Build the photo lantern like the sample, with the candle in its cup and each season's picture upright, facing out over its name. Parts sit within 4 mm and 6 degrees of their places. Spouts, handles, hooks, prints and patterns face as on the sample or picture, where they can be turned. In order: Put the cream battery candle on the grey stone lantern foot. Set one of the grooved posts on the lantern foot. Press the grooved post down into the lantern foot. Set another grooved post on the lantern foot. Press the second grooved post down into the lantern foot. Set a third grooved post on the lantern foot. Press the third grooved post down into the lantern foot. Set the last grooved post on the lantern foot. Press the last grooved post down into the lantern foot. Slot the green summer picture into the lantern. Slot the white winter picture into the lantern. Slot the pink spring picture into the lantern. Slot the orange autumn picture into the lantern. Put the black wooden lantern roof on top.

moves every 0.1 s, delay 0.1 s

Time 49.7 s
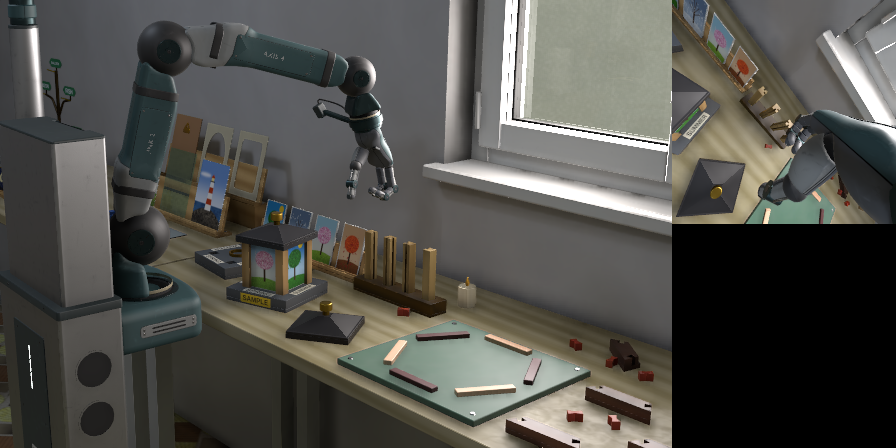C515 R513613726479590462567541562047t515507624i523568597m505570604e423540699

R535519510
R541522512500500500500
R546525513
R548526513
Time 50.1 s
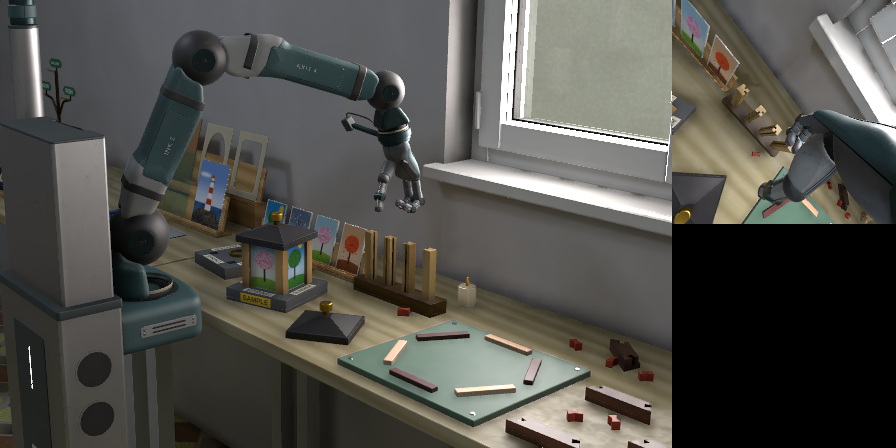C515 R529622730479590462566542562047t515507624i523568597m505570604e437544704

R549526514
R549527514
R548528514
R546528513500501499500
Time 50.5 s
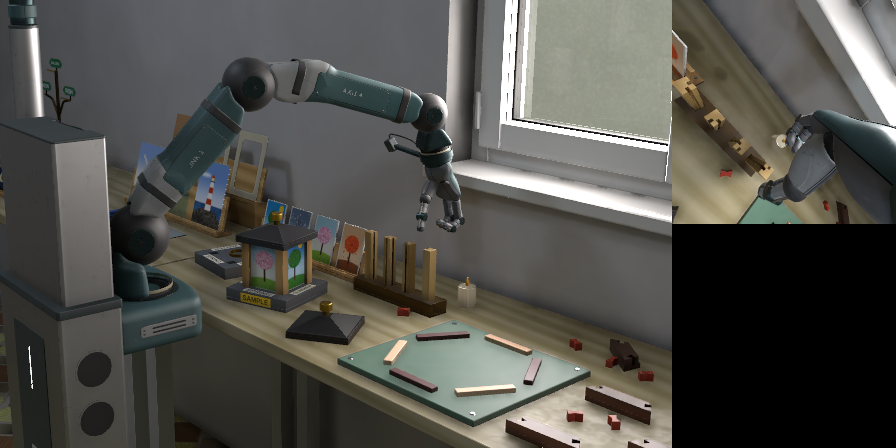C515 R552635737478590462566542562047t515507624i523568597m505570604e463561711

R539534511
R530538508
R518533505
R508524502
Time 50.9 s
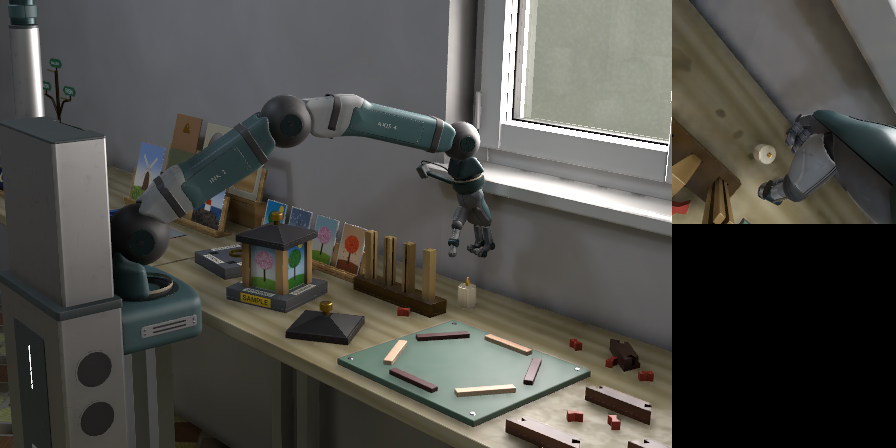C515 R565648741478590462567542561047t515507624i523568597m505570604e475574715

R502515501
R501509500
R500505500500500500500
hold
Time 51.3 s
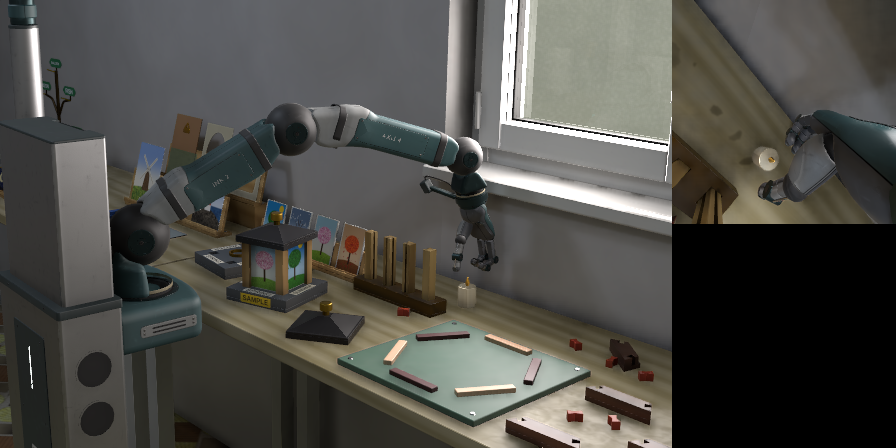C515 R566654741478590462567542561047t515507624i523568597m505570604e477578715

hold
hold
R500511500
R499522499
R499527499
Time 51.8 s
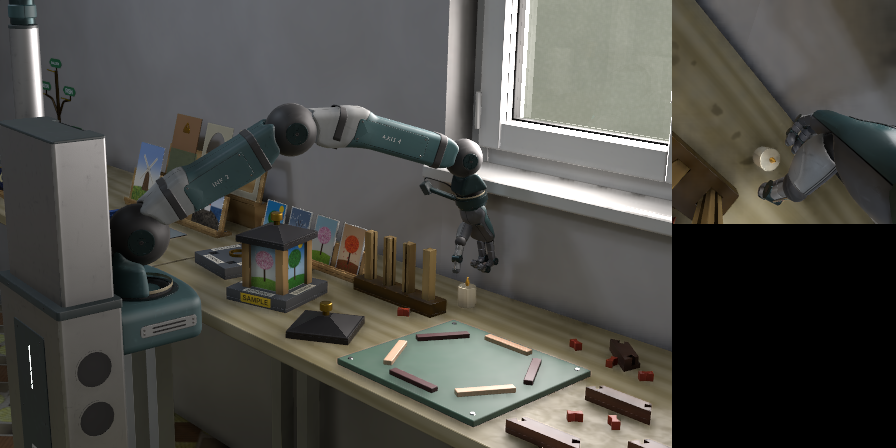C515 R566656741478590462567542561047t515507624i523568597m505570604e477578716

R499526499
R498521498
R497513496
R497506497
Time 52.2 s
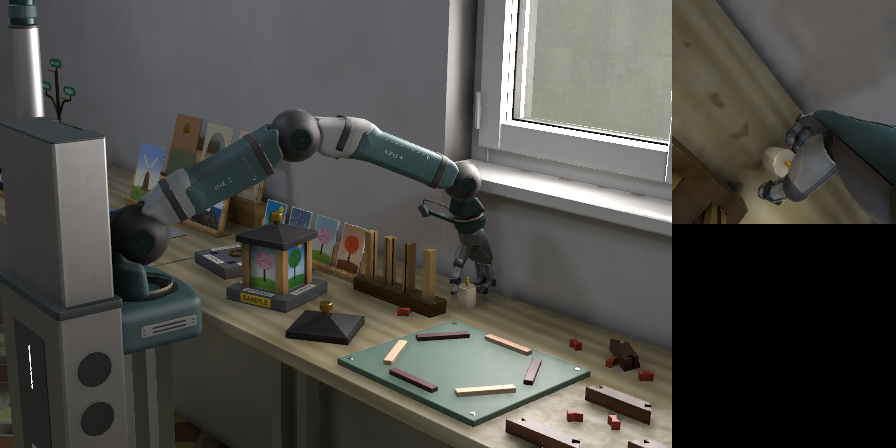C515 R565667741478590462567542561047t515507624i523568597m505570604e479581716

hold
hold
hold
Rt499509500
Rt497508500
